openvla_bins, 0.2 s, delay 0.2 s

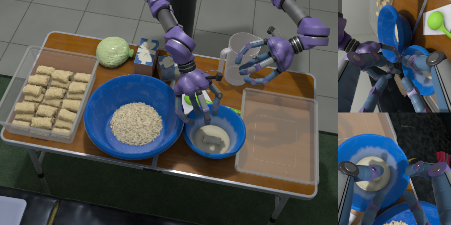R 119 13 1499, 31 88 37, -92 37 -12, 66, tips 0 -43 179, 42 0 179, 0 43 179, -43 0 179. L 269 -154 1512, -88 41 25, 13 -29 95, 50, tips 0 35 179, 35 0 178, 0 -35 178, -35 0 178. Camera 1440, 4 -55 -83

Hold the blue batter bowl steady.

146 132 137 148 137 127 87 128 128 128 128 128 128 128 128 128 128 128 128 128 128 128 128 128 128 66 128 128 128 128 128 128 128 128 128 128 128 128
